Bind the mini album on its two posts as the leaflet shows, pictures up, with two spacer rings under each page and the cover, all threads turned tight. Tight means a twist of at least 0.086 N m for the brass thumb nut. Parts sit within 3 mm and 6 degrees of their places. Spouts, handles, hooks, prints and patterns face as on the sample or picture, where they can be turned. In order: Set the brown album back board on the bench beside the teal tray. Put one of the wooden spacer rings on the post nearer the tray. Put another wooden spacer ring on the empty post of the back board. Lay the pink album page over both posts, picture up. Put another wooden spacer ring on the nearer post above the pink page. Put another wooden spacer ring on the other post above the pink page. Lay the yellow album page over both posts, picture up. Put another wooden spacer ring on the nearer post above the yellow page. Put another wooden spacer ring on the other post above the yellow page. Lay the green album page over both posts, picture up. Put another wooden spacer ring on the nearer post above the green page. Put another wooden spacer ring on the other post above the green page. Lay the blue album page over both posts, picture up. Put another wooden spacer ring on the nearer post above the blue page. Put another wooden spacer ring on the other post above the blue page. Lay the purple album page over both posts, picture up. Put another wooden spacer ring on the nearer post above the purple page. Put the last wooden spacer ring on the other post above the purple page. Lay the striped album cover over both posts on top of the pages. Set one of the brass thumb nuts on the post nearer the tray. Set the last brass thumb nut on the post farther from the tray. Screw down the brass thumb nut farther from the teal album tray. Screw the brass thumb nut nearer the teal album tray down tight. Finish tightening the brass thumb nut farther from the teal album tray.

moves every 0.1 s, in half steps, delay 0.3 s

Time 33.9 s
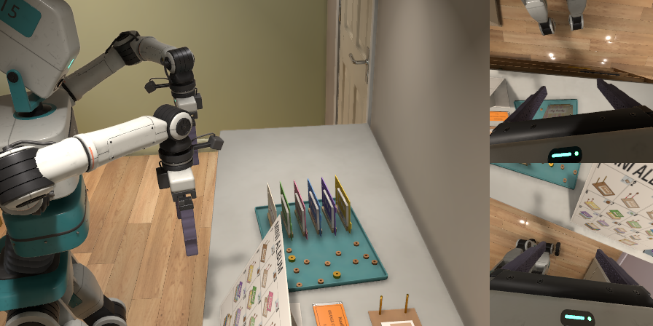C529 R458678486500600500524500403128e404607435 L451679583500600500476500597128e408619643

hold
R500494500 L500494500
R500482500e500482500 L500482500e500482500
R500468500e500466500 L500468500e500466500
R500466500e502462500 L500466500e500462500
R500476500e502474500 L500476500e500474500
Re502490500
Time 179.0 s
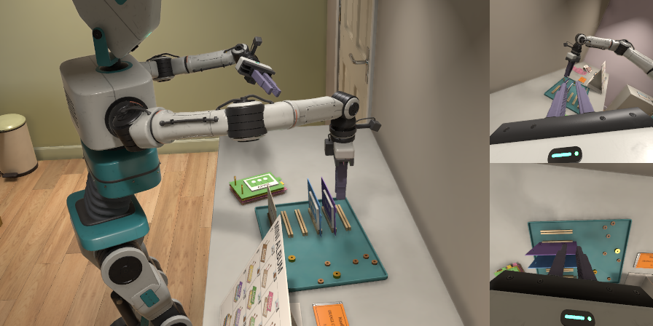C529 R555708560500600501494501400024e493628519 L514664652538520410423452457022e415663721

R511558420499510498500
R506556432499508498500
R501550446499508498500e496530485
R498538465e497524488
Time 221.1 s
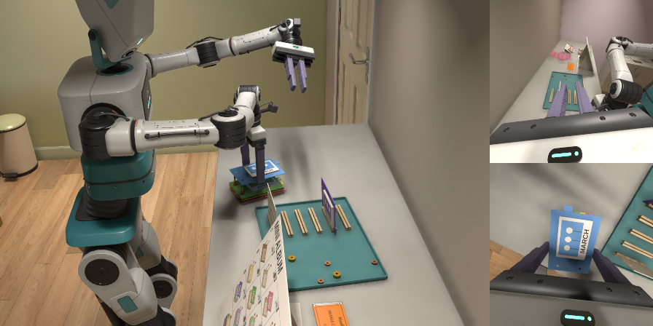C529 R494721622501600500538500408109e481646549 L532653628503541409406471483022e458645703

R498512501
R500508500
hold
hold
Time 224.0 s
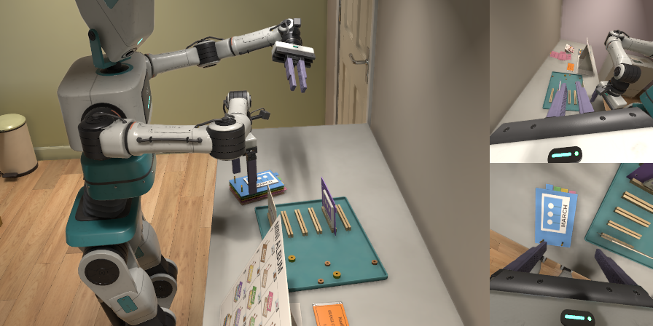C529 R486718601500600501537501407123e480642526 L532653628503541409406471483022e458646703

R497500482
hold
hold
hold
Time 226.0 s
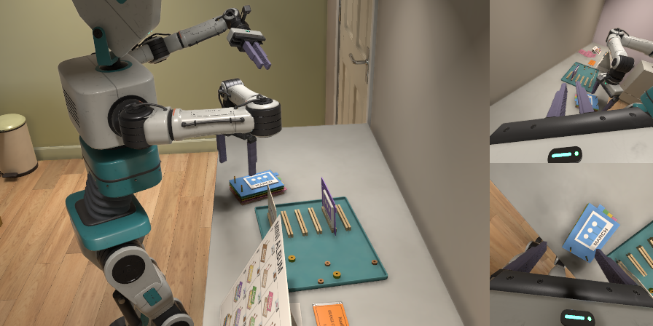C529 R481717628499600500572500431123e504642555 L507653686541541419421471446022e411646724

hold
hold
hold
R505486493500502500460 L500500500
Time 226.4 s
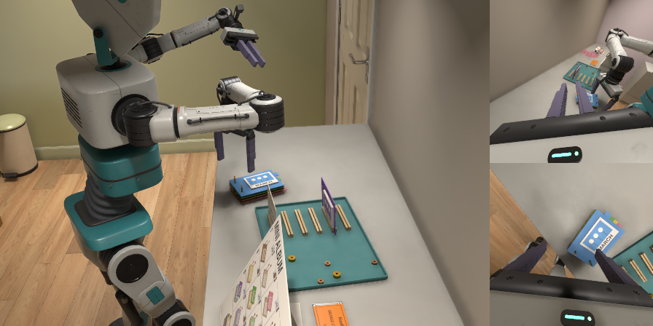C529 R480717632499600500575500434123e506642561 L504653689543541420423471443022e405646725

R511472482500504500460
R524462461500510502460
R536458439499516504500
R547460422499518504460
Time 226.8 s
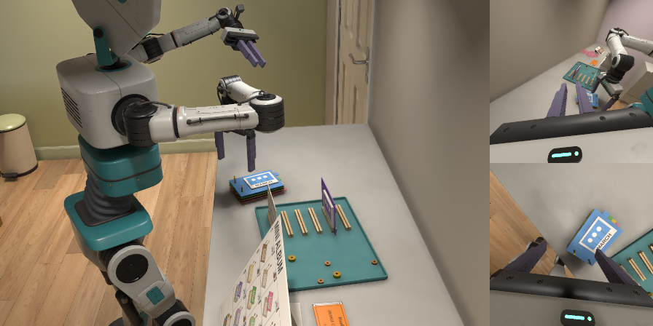C529 R481715630500600500574500433123e506641560 L504653689543541420423471444022e405646725

R552464414498520502460
R553470409499524504460
R552474407499524504460
R554480407499522504468e465494409
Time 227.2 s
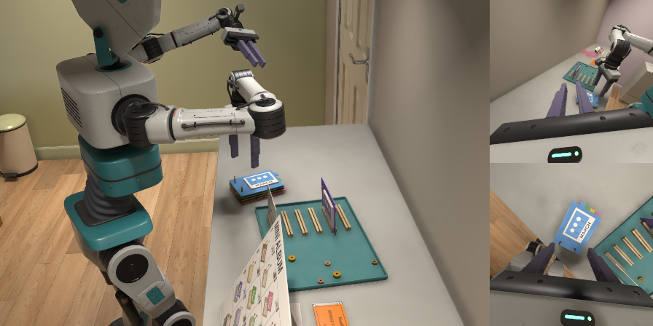C529 R489707616497600500565502424083e505638545 L504653689543541420423471444022e405646725

R554484407496522503500
R554486407496524503500
R554490405497524505500
R556492405497522505500
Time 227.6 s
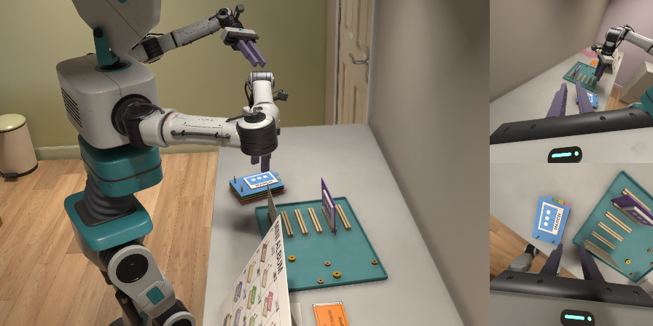C529 R501701596494600501551504414043e499637523 L504653689543541420423471444022e405646725

R554496405496522503500
R554500405496524503500
R554502405496524503500
R554506405496524503500
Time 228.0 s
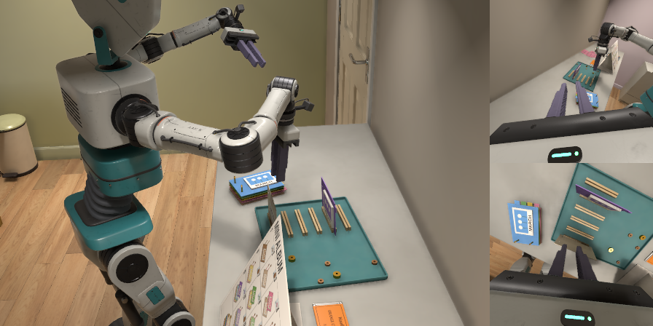C529 R513699575491600501535504406024e490638507 L504653689543541420423471443022e405646725

R554510405496522503500
R554514405496522503500
R552520407496524503500
R550526414496522503500
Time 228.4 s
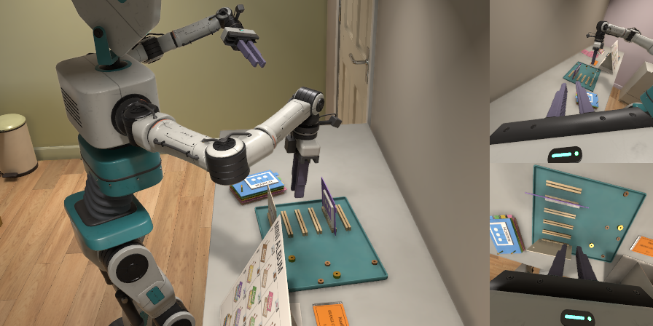C529 R525700554488599501517503401024e483640499 L504653689543541420423471443022e405646725

R545532423496518503500
R533536445496512501500
R519544468496508499500
R508558486
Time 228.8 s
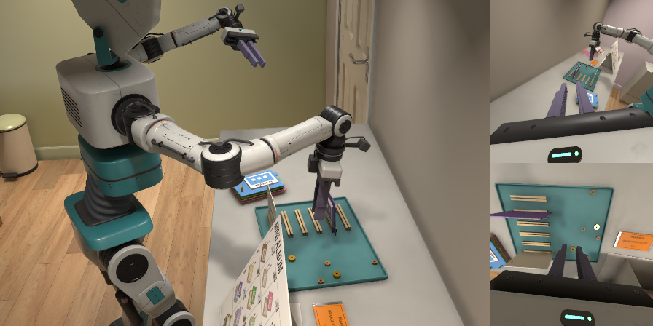C529 R536705534485599502500502400024e480641497 L504653689543541420423471443022e405646725

R504572497
R502578502500500500500
R500576502e510506508
R500558500e509504506
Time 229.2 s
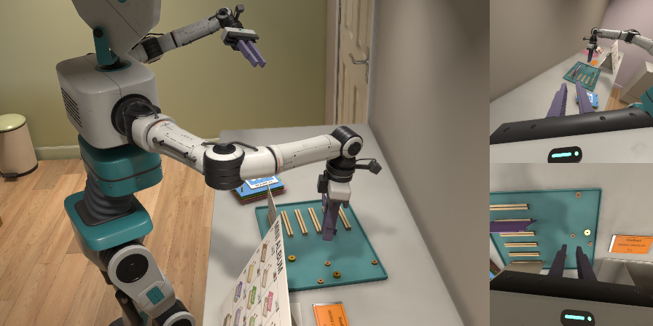C529 R540716527485599501495500400024e481643497 L504653689543541420423471443022e405645725

R500536500e505502503
R500516500
hold
R500500500
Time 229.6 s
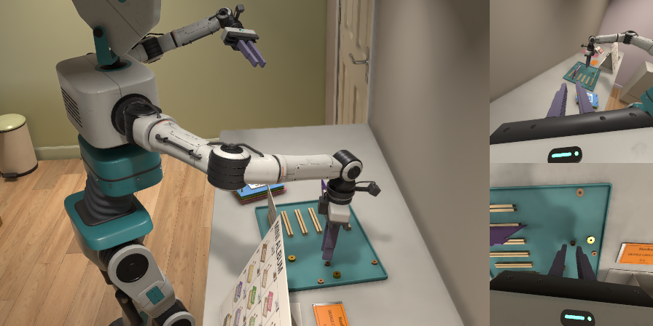C529 R540731528485599501495500400024e483645499 L504653689543541420423471443022e405645725

hold
R500502500
R498510498
R497520494
R499522494
R500520498
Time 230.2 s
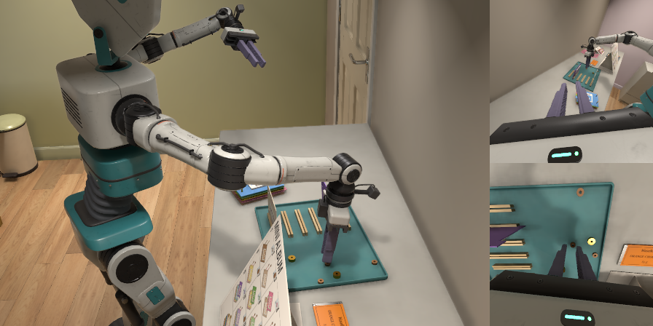C529 R540732528485599501495500400024e483645500 L504653689543541420423471443022e405646725

R500512500
hold
hold
R500500502500500500476
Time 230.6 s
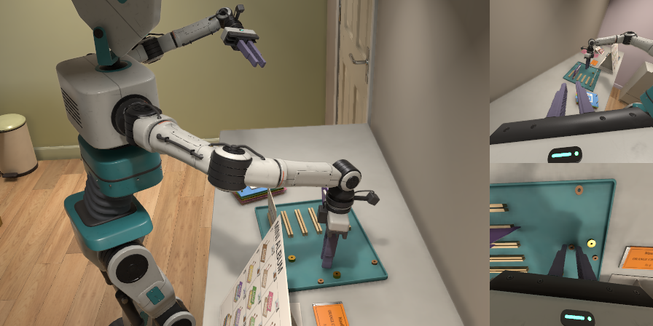C529 R540736527485599501495500400024e483646500 L504653689543541420423471443022e405646725

hold
hold
hold
hold
hold
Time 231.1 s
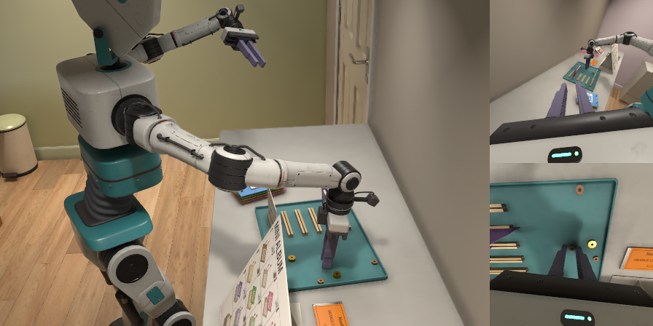C529 R540737527485599501495500400024e484646500 L504653689543541420423471443022e405646725

R500498500
R500484500
R500466500
R500442498
R498424500
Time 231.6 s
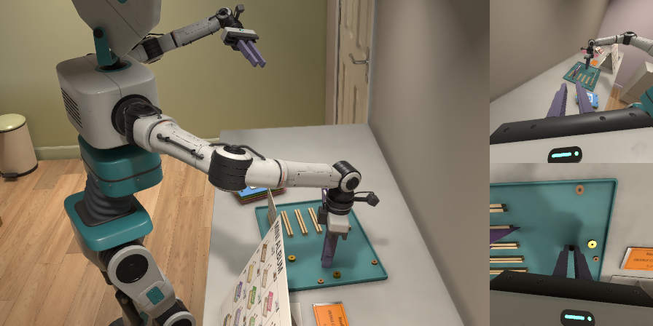C529 R540737527485599501495500400014e484646500 L504653689543541420423471443022e405646725

R495426505
R490436512
R473440533
R455444557
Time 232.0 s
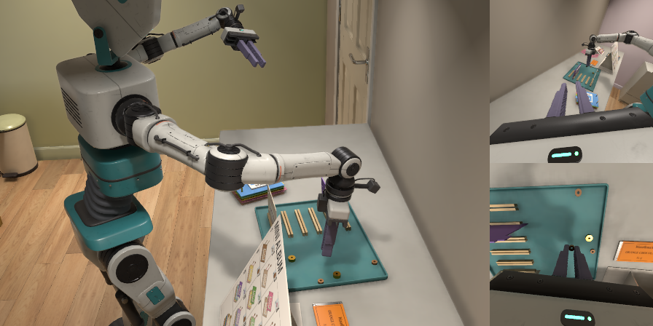C529 R539725527485599501495500400014e481644498 L504653689543541420423471443022e405646725

R444450573
R439458580
R438466586500498502500
R437474589
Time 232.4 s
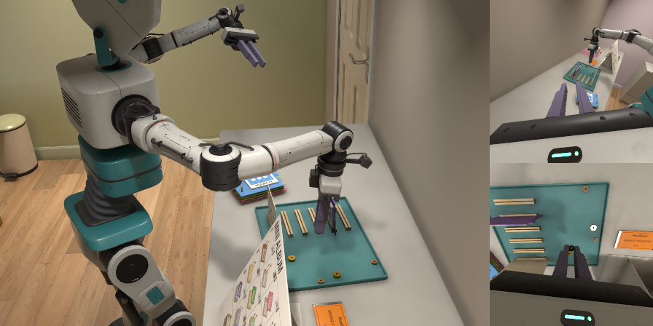C529 R534711534486599501495500400014e479642495 L504653689543541420423471444022e405646725

R437480591
R437486593e525488526
R438492594e533486535
R440496594e535486538
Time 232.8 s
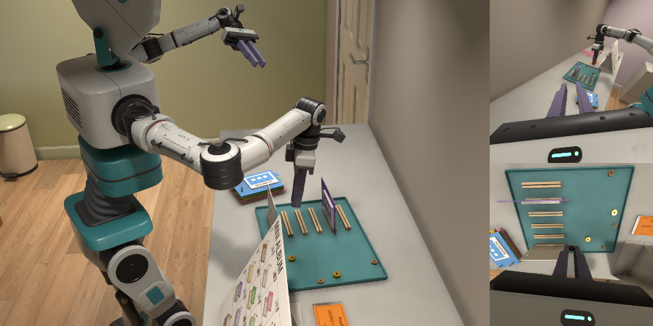C529 R520703553486599500496499400014e480641497 L504653689543541420423471444022e405646725

R442502594502498502500e539490546
R444508595e542492555
R444516595e547498569
R446522593e544498573
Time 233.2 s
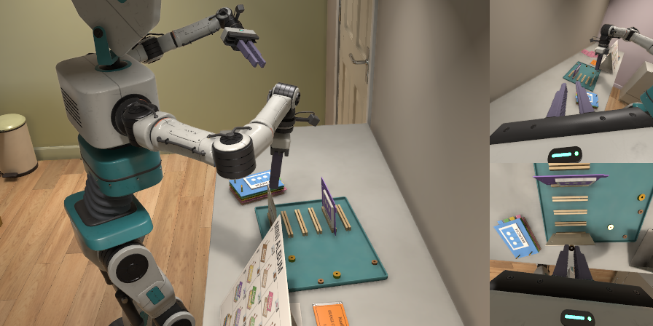C529 R507701573486599500496499400014e487639504 L504653689543541420423471443022e405646725

R450534592e540506576
R454542585e535512579
R464550571
R475556551
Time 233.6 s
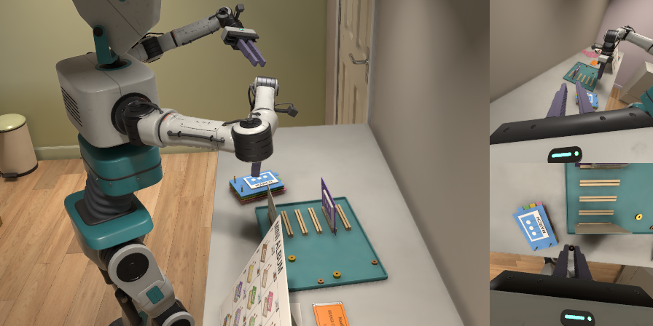C529 R494704594485599500497499400014e497637519 L504653689543541420423471444022e405645725

R487548529502498500500
R496532511
R498516502
hold
